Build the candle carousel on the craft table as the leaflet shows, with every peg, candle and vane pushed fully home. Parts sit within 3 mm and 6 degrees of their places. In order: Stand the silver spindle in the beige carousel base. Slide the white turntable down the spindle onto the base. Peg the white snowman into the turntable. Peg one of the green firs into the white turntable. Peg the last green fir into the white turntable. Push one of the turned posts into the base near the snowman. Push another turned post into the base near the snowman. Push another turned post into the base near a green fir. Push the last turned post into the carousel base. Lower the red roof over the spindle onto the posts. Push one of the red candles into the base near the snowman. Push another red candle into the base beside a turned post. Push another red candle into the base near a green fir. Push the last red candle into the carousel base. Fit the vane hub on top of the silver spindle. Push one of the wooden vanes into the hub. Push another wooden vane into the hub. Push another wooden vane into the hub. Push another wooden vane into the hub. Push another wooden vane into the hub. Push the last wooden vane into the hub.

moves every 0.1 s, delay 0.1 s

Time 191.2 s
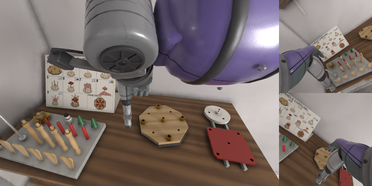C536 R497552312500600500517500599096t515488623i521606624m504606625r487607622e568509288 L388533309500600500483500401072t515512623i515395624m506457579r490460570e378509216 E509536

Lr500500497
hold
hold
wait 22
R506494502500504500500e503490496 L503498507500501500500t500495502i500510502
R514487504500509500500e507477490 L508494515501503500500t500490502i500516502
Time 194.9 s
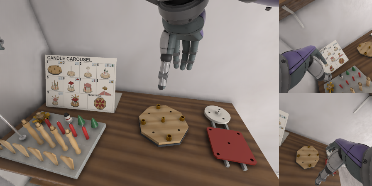C536 R522530319500600498553502585096t515488623i521606624m504606625r487607622e580491274 L404522338519598506471512405022t515481625i515430626m506457574r490460566e377510247 E509536

R536474510501481500500e522505487 L480545518499491477500t500499500i500501500m500500499r500499500e494575516
R528479507501483500500e527508483 L480542508499491483500t500496499i500502499m500499500e500587518
R521486505501487500500e520506486 L483535503499492488500t500500501i499495501m500500501r500500501
R520488505501489500500e515505489 L479538497497492489500t500499500
R516489504501491500500 L474543493496490489500
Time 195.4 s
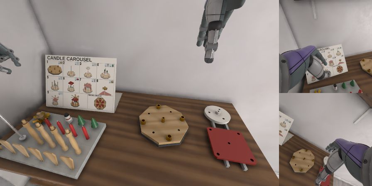C536 R539518323500600499527501596096t515488623i521606624m504606625r487607622e595494264 L398541347551585511490518402012t515473624i516436625m506456574r490459566e377543255 E509536

R512493503500493500500 L469551489495488488500
R506496502 L466552485495487488500i500499500
L466549481495488489500
L468544478495488491500
L473535480496489493500
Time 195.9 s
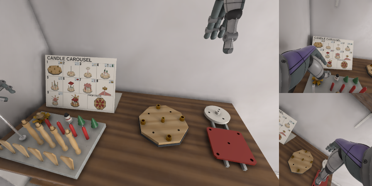C536 R544515325500600500517500599096t515488623i521606624m504606625r487607622e598495262 L382566341566573517515509402014t515473624i515433625m506456575r490460567e382565249 E509536

L480527484496492495500
L488518490498496497500
L495512495499498499500
L499508499
hold
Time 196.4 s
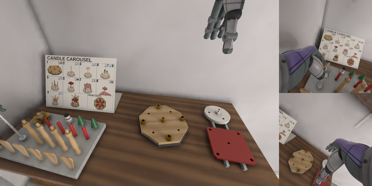C536 R544515325500600500517500599096t515488623i521606624m504606625r487607622e598495262 L373580334570567522528503404014t515473624i515433625m506456575r490460567e385572243 E509536

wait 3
L500500500
hold
hold
L500508499
L500517499
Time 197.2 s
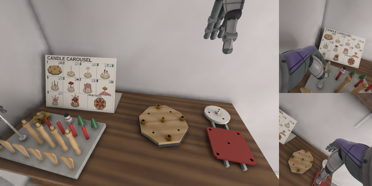C536 R544515325500600500517500599096t515488623i521606624m504606625r487607622e598495262 L373581334570568522528503404014t515473624i515433625m506456575r490460567e385573243 E509536

L500520499
L500516500
L500514500
L500511500t500498500i500502500
L500507500t500496500i500504500
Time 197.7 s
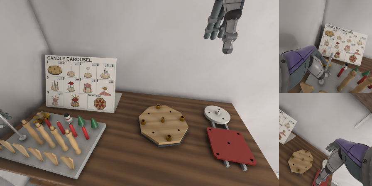C536 R544515325500600500517500599096t515488623i521606624m504606625r487607622e598495262 L373590334570568522528503404014t515473624i515433625m506456575r490460567e387576242 E509536

L500504500t500496500i500504500
Lt500496500i500505500
Lt499496500i500505500
Li500505500
Lt500496500i501505500
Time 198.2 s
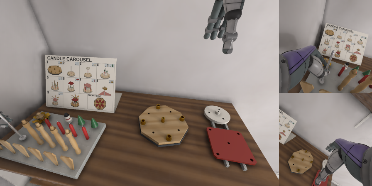C536 R544515325500600500517500599096t515488623i521606624m504606625r487607622e598495262 L373591334570568522528503404004t515467624i516440626m506456575r490460567e388577242 E509536

Lt500496500i500505500
Lt500496500i500505500
Lt500499500
Lt501496499i501505498m500500499r500500499
L500499500t501491497i502509496m500500497r500500497
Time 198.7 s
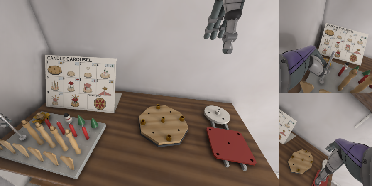C536 R544515325500600500517500599096t515488623i521606624m504606625r487607622e598495262 L373591334570568522528503404000t515465625i516445626m506456575r490460566e388577242 E509536

L500492500i501507497
L500483500t500490497i501508497m500500497r500500497
L502476500m500500497r500500497
L505472502t501491497m500500497r500500497
L515467508m500500497r500500497
